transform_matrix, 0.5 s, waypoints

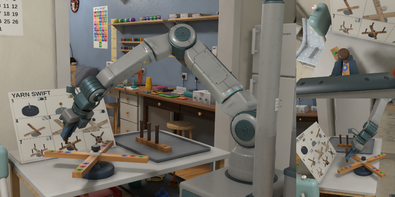R 592 376 978, 60 14 -79, 24 -97 1, 15. Camera -580 978 1310, 75 -64 -15, -64 -76 1
matrix: 0.762 0.238 0.602 0.592 0.192 -0.971 0.142 0.376 0.619 0.007 -0.786 0.978; gripper: 0.015

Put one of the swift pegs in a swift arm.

matrix: 0.751 0.284 0.596 0.595 0.223 -0.959 0.176 0.397 0.621 0.000 -0.784 0.964; gripper: 0.000
